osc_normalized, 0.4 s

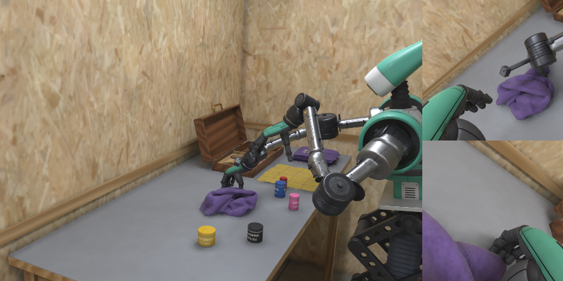R 631 87 14, 0 0 -100, 97 -26 0, 57, tips 15 11 124, 21 84 125, 4 82 125, -12 83 122, -27 85 109. L 415 246 248, 0 0 -100, -100 0 0, 96, tips 15 12 123, 21 -106 124, 4 -106 125, -12 -107 122, -28 -104 102. Base. Camera -42 1619 690, 44 -86 -26, -89 -46 2

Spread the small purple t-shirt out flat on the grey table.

[0.002, 0.003, -0.007, 0.000, 0.000, 0.000, 0.44, 0.007, 0.143, -0.021, 0.000, -0.079, -0.006, 0.001, -0.049, -0.007, 0.000, -0.034, 0.000, 0.000, -0.035, 0.000, 0.000, 0.000, 0.000, 0.000, 0.000, 0.000, -1.00, 0.000, 0.000, 0.000, 0.000, 0.000, 0.000, 0.000, 0.000, 0.000, 0.000, 0.000, 0.000, 0.000, 0.000, 0.000, 0.000, 0.000, 0.000]
